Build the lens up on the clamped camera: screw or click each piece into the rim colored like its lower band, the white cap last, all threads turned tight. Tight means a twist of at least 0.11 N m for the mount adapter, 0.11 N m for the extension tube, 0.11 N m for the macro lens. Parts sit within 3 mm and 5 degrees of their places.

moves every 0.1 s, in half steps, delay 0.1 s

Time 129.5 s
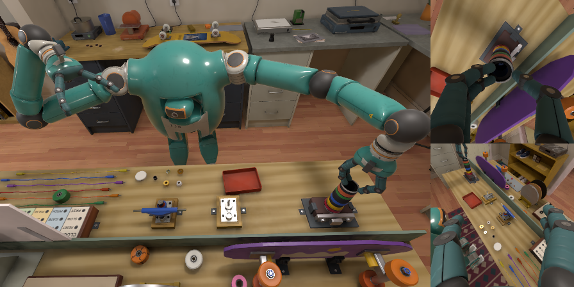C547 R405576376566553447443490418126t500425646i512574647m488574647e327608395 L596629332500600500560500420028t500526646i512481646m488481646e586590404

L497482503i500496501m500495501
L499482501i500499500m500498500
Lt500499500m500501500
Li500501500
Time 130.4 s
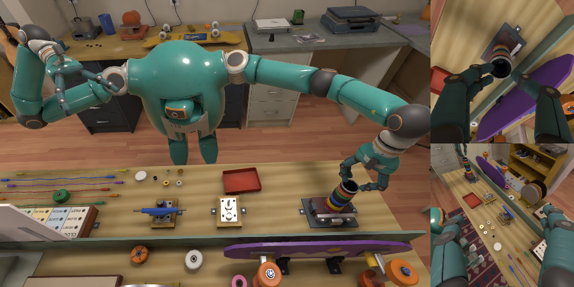C547 R405576376566553447443490418126t500425646i512574647m488574647e327608395 L596626332500600499560499420028t500523645i512478647m488478647e586589404

L429480498t500522500i500479500m500478500e501470507
L398504497t500517500e501488507
L384522502496500501500
L380524506490500501500
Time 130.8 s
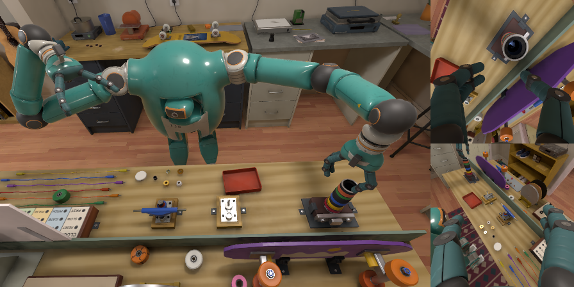C547 R405576376566553447443490418126t500425646i512574647m488574647e327608395 L582623332501600499560499420065t500542646i512460647m488460647e586585404

L382526515483502502500
L383526519477506505500i500499500
L386524522471512508500
L385526523466514510500
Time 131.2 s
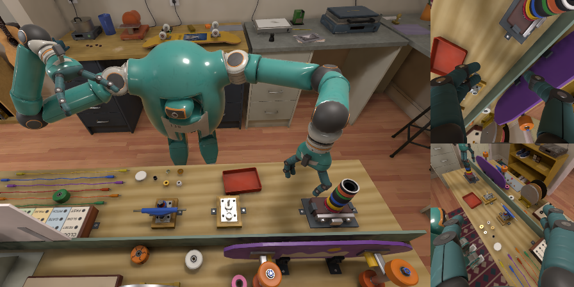C547 R405576376566553447443490418126t500425646i512574647m488574647e327608395 L556628335499599487558490419072t500545646i512456647m488456647e588588408

L385526526466514513500
L386526528467516515500
L386526528473518518500
L386526528483518516500
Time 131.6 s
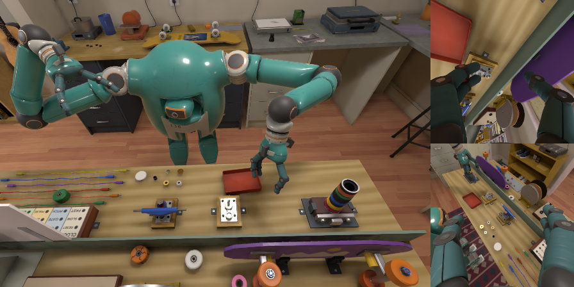C547 R405576376566553447443490418126t500425646i512574647m488574647e327608395 L530634340489592463550473418072t500545646i512456647m488455647e591591412

L385526526495516513500
L383526525507516507500e454538425
L383524525518516499500e432528402
L383522525527516491500e409522388
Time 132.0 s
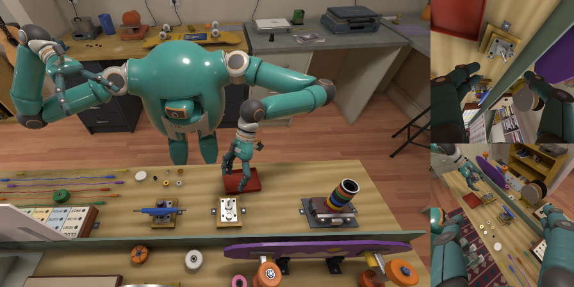C547 R405576376566553447443490418126t500425646i512574647m488574647e327608395 L505639346476589461543473413072t500545646i512456647m488455647e585600402

L385524526530516485500e387516389
L383522528529512481500
L383524530529508478500
L383524533526504478500
